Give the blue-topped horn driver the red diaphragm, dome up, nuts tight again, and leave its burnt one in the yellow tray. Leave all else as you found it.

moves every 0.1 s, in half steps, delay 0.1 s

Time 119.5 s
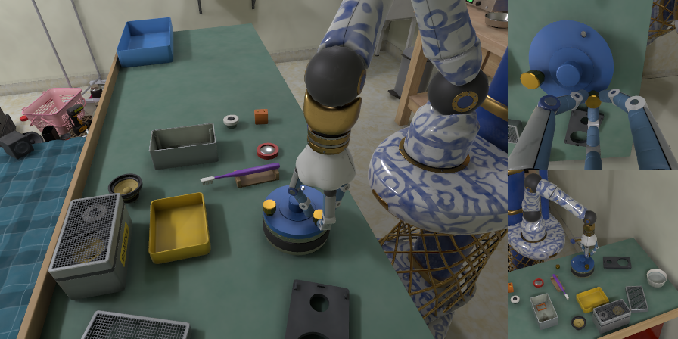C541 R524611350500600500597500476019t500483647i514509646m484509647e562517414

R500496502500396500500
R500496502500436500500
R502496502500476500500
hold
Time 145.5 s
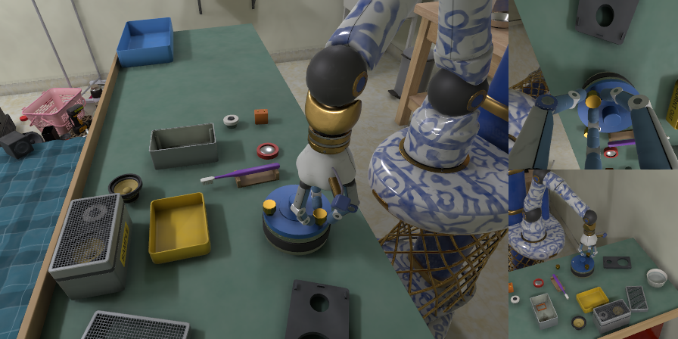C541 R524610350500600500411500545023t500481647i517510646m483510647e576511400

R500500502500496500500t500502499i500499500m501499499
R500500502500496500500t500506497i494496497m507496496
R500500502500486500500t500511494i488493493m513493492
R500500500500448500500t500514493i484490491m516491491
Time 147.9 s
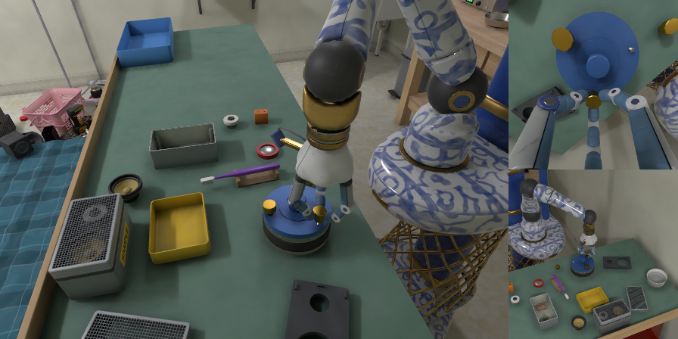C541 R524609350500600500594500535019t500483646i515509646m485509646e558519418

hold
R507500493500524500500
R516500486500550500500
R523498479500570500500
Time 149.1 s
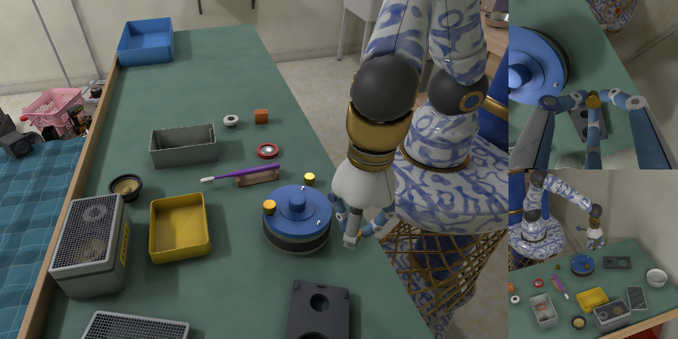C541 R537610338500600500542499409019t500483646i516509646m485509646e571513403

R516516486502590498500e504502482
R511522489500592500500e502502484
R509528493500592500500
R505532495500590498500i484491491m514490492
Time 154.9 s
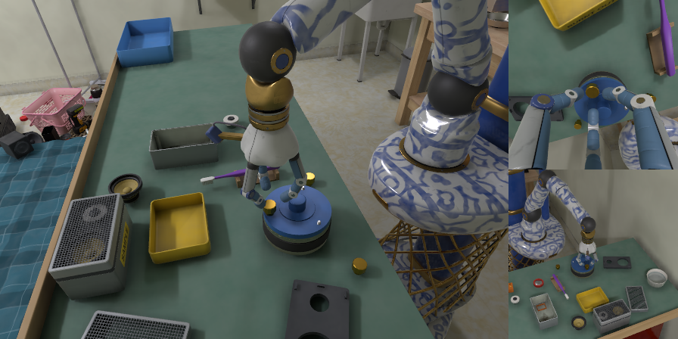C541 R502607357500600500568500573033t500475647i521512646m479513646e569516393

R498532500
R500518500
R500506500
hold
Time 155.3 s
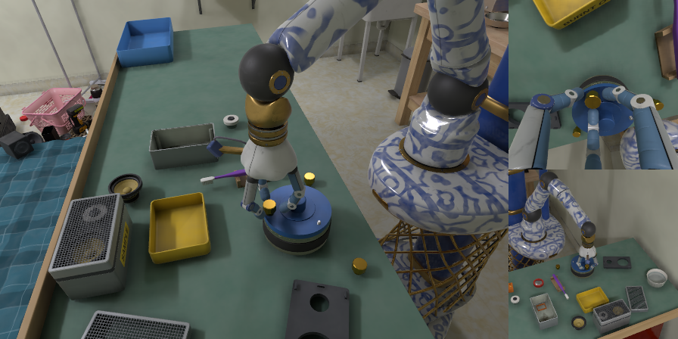C541 R502611357500600500568500573033t500475647i521512646m479513646e567517392

hold
Rt500505500i497498500m504498500
R500500500500498500500
Rt500505500i497498500
R500498500500496500500t500505500i496498500m504498500
R500498500500494500500t500501500m504498501
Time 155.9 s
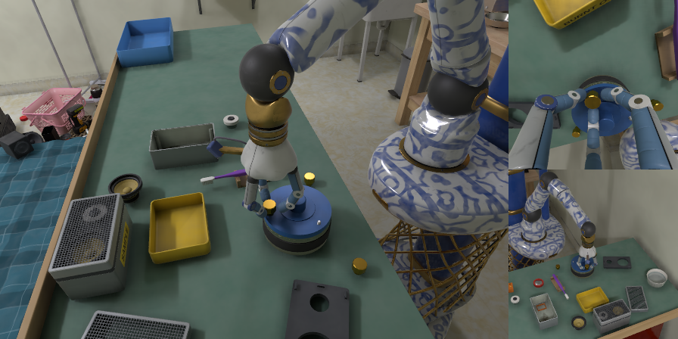C541 R502611357500600500567500574025t500480647i518511646m482511646e567517393

R502500500500486500500i496498500m504498500
R502500500500450500500t500502499i500499500m500499500
R500500500500408502500t500508497i494497497m505496496
R500500502500388502500t500512495i489493494m510494494
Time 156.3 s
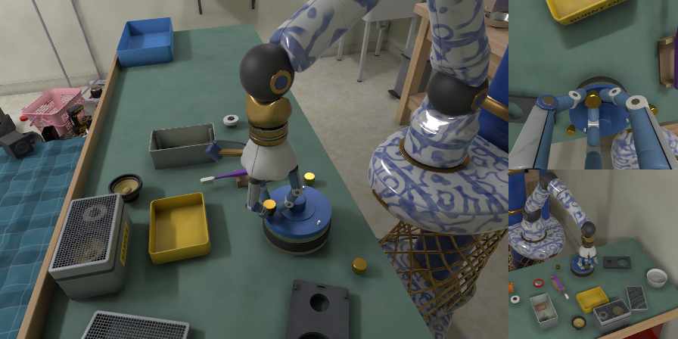C541 R502611357500600500545500589022t500480647i517510647m484509647e567517394

R500498502500384500500t500515493i484490491m516492491
R500498500500384500500
R500498500500384500500
R502498500498384502500
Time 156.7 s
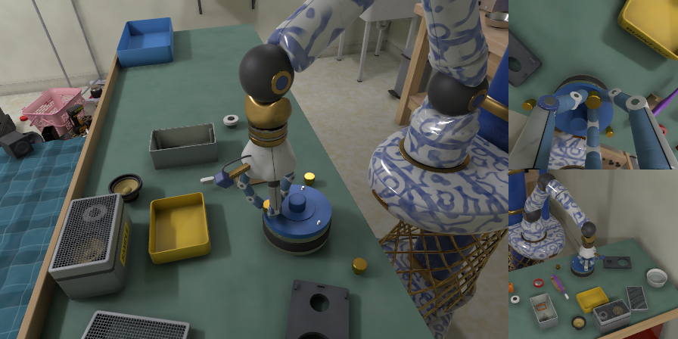C541 R502611357500600500462500592019t500483646i515510646m485509646e565517397

R502498502498384502500t500513494i486489491
R502496502500384500500e487502523
R500496500500384500500
R500498500500384500500
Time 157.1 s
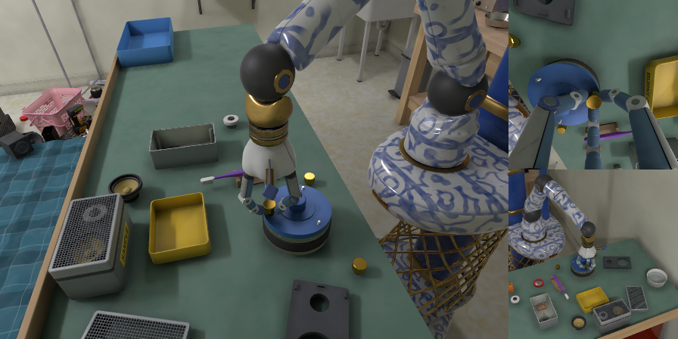C541 R502611357500600500405500531019t500483646i516510646m486509646e562517401

R502496500500384502500
R502496500498384502500
R502496500498384500500
R502496500500384500500
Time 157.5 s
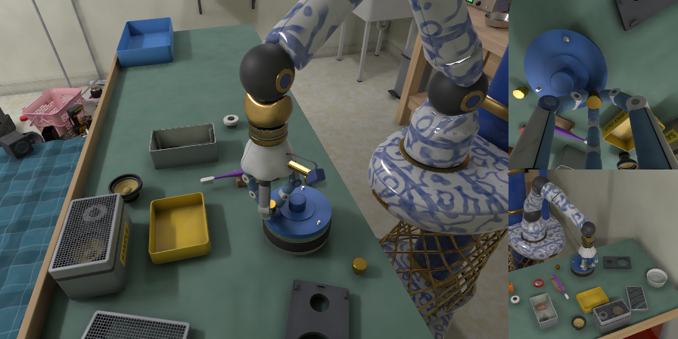C541 R502611357500600500415500448019t500483646i516510646m486509646e560518405

R502496500500384502500
R502496500498384502500e485510526
R502496500500384500500
R502496500500384500500
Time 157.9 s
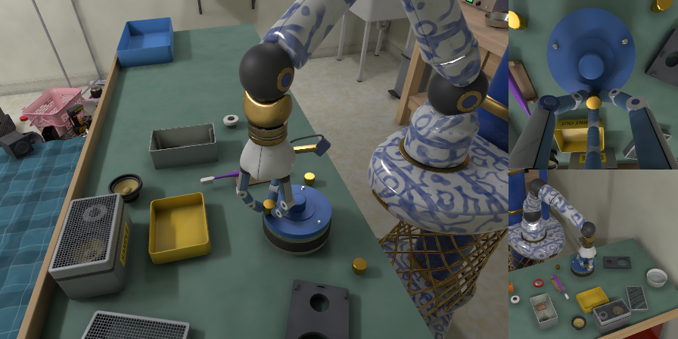C541 R502611357500600500484500401019t500483646i515510646m485509646e557520410

R504496501500384502500
R504496501498382502500
R504496502498384500500e478514531
R504496502500384500500
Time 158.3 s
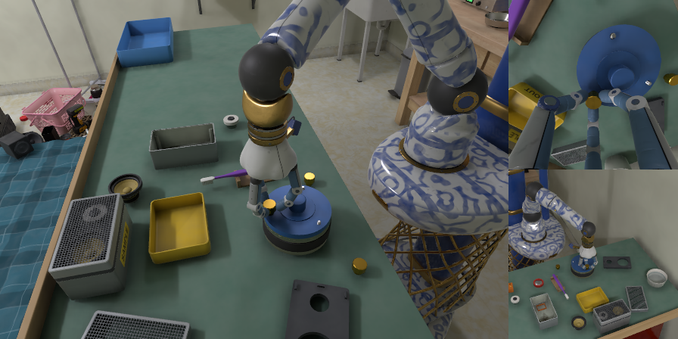C541 R502611357500600500565500424019t500483646i515510646m485509646e553523415

R504496502500384502500
R504496502498384502500
R504496502498392502500
R502496502500432500500i487489491m516493491
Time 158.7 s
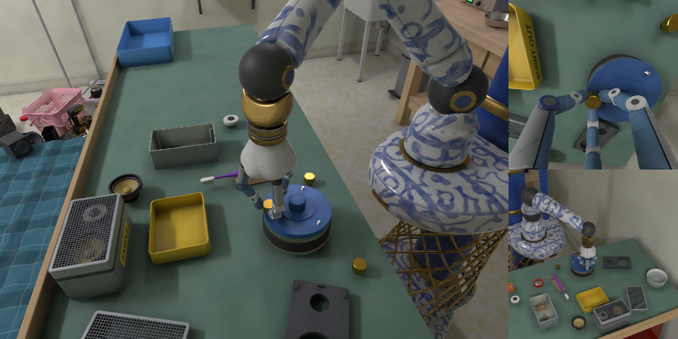C541 R502611357500600499600500499019t500482647i515509646m485508646e548527421

R502496502500474500500
hold
hold
R502494502t500510496i490492494m512495494
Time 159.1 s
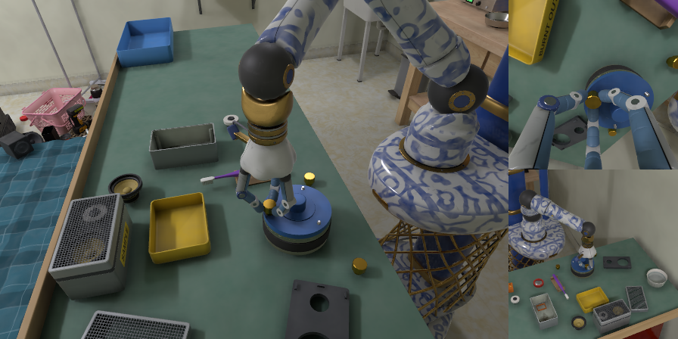C541 R502611357500600499598500520019t500482647i515509646m485509646e547527421

R502492502500506498500t500503498i496497498m504498498
R502490502500514498500t500499500i501500500m499500500
R502490502502528500500t500499500i501501500m499501500
R502494502502562500500t500499500i502501500m499501500e511490489
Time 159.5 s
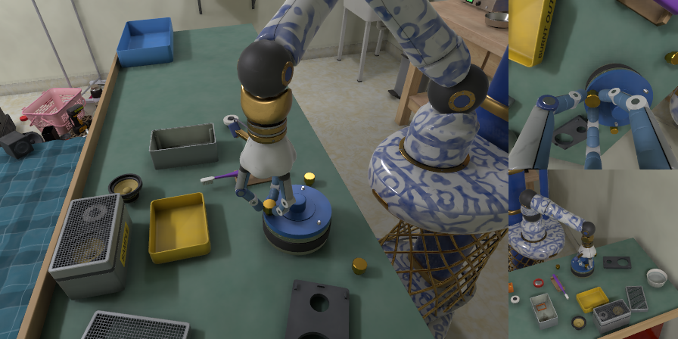C541 R502610357500600500600500510023t500480647i516509646m483510647e548526420

R502498500500596498500t500498500i502502500m499501500
R500500500500612498500t500498499i502502500m498501499
R500500500502614498500t500498499m498500499
R500500500502614498500
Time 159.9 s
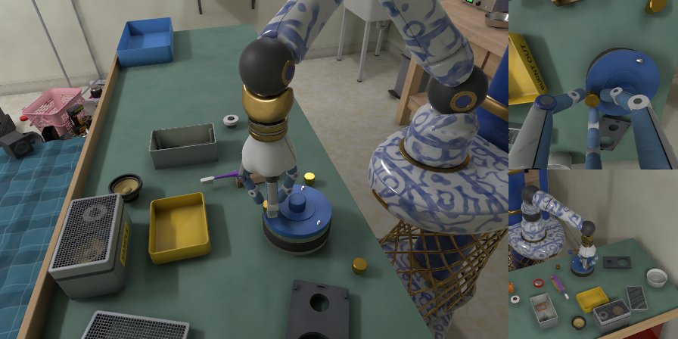C541 R502610357500600500578500438027t500478646i518511646m482511646e553523416

R500500500500616498500t500499500i501500500m499500500
R500500500500616498500
R500500500500614498500i501500500
R500500500500614498500
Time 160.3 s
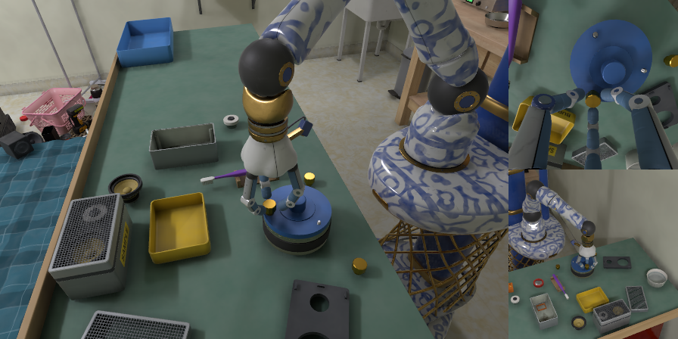C541 R502610357500600500504500400029t500477646i519511646m481511646e557520410

R500498500502614498500m499501501e512492481
R500498500502614498500i501500501
R498500500500614500500
R500500500500614500500
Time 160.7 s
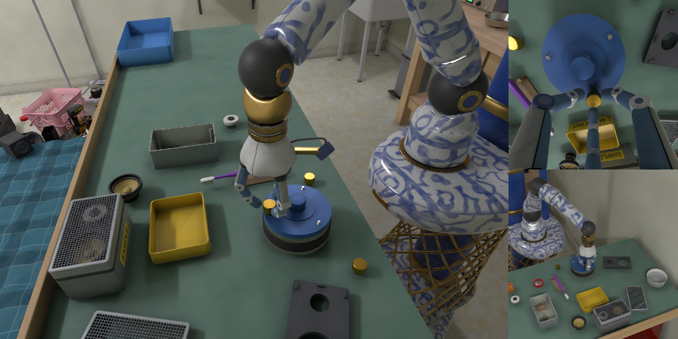C541 R502610357500600500427500431030t500477646i520511647m480512647e560518406

R500500500500614498500
R500500500500614498500
R500500500500616498500
R500500500502616498500
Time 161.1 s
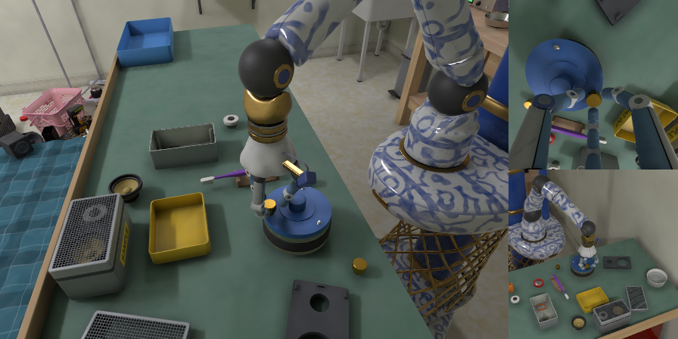C541 R502610357500600499400500510030t500477646i520511647m480512647e563517401

R500500500502614500500e508498487
R500500500500614500500
R500498500500614500500
R500498498500614498500
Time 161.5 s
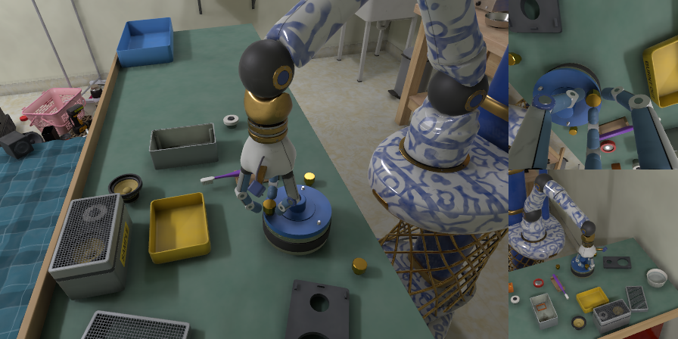C541 R502610357500600500442500581030t500477646i520511647m480512647e565517398

R500500500500616498500
R500502502500616500500
R500502500502614500500
R500504500502614498500
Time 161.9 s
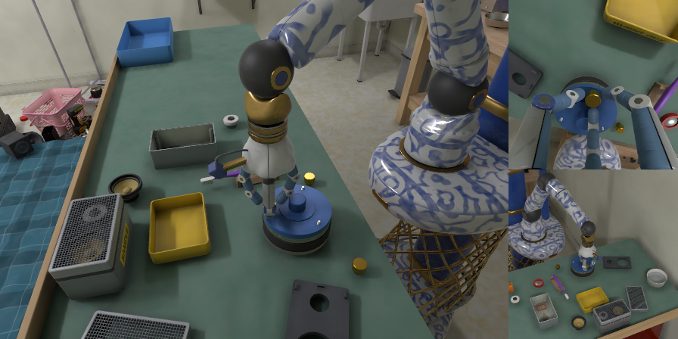C541 R502610357500600500523500597030t500477646i520511647m480512647e567516394

R500506500500608498500
R502504500500568500500
R502500500
hold
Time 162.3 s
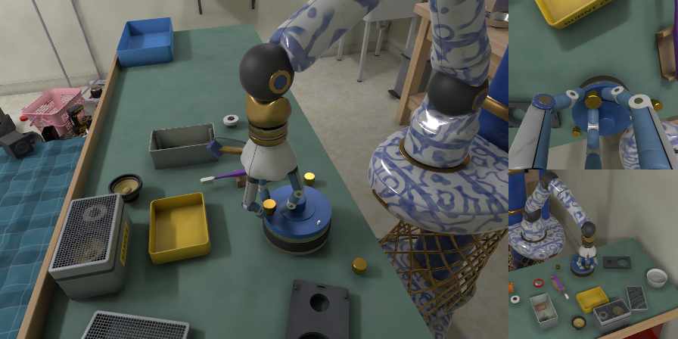C541 R502611357500600500568500573030t500477646i520511647m480512647e568517392

R498498500500500500500
hold
R500500500t500502500i497498500m503499500
Rt500504500i495497500m504497500
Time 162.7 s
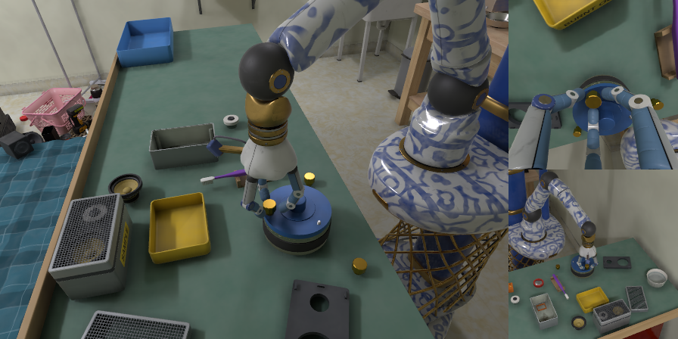C541 R502611357500600500568500573030t500477646i520511647m480512647e568517392

R500500500500498500500t500504500i495497500m504497500
R500500500500496500500t500504500i495497499m505497500
Rt500502500i499500499m505497500
R500500500500496500500t500503499i494497497m505498498
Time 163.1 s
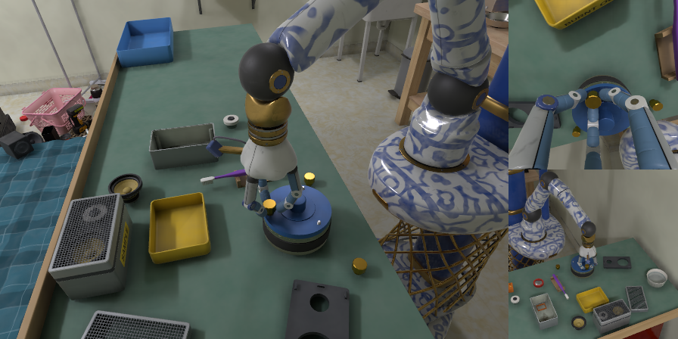C541 R502611357500600500567500574022t500481647i517509647m484509647e568517392

R500500500500486500500t500507496i488493494m510495494
R500500500500448500500t500509496i486492493m512494493
R500498500500408500500e491500521
R500498500500388502500i487491493
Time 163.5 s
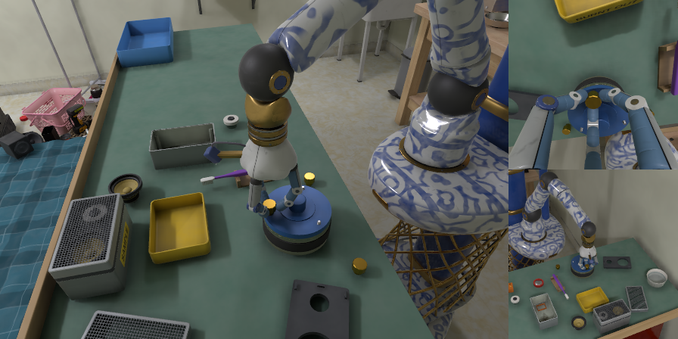C541 R502611357500600500536500593020t500482646i516509647m484508646e566517394

R500498500498384502500t500510496i485490492m514493493
R500498500498384500500t500511495i484490491m516492491
R500498500500384500500t500512495i483489491
R500498500500384502500
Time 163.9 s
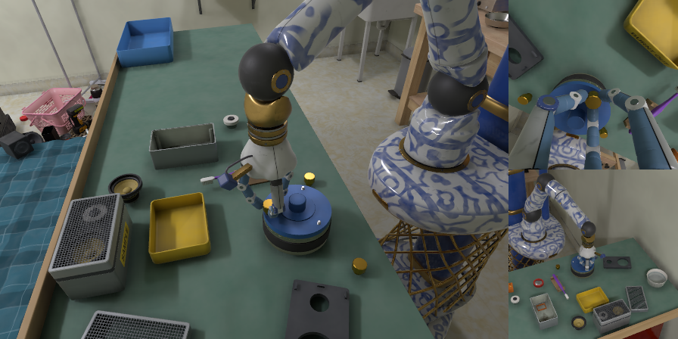C541 R502611357500600500452500588020t500482646i515509647m484508646e564517397

R502496500500384502500
R502496500500384500500
R500498500500384500500
R500496500498384500500
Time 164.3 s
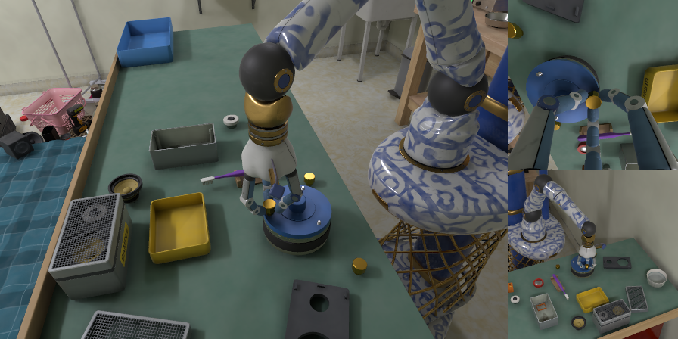C541 R502611357500600500402500521020t500482646i515509647m484508646e563517401

R502496500498384500500e485504524
R502496500500384502500
R502496500500384502500t500511494i484488490m517492491
R502496500500384502500
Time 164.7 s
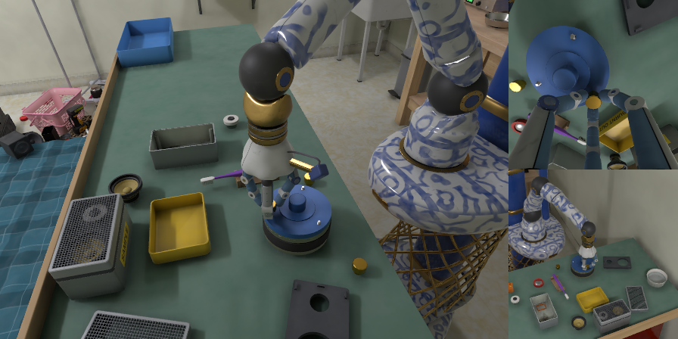C541 R502611357500600500421500439020t500482646i515509647m484508647e560518405

R500496500500384500500
R502496500500384500500
R502496500498384500500
R502496502498384502500e482512530
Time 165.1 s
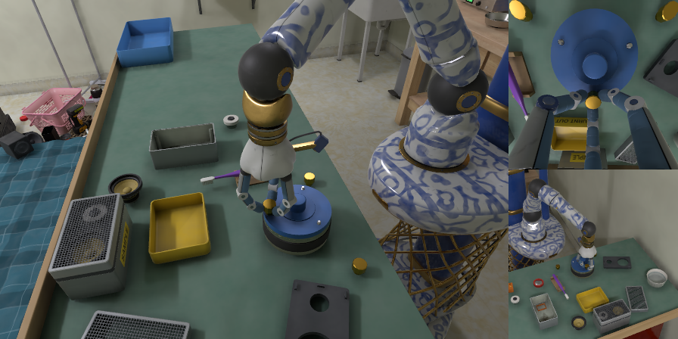C541 R502611357500600500494500400020t500482646i515509647m484508647e557520409

R502494502500384502500
R502494502500384502500
R502494500500384502500
R502494502498384502500i485488490m518493490
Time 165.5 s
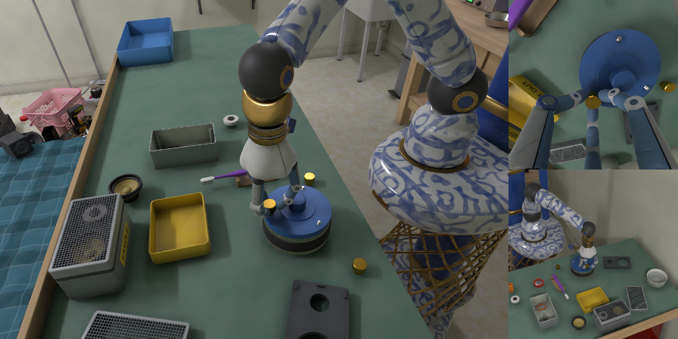C541 R502611357500600500573500431020t500482646i515509647m484508647e553523415

R502494502498384502500
R502494502500384502500
R502494502500392502500e474524527
R500494502500432500500
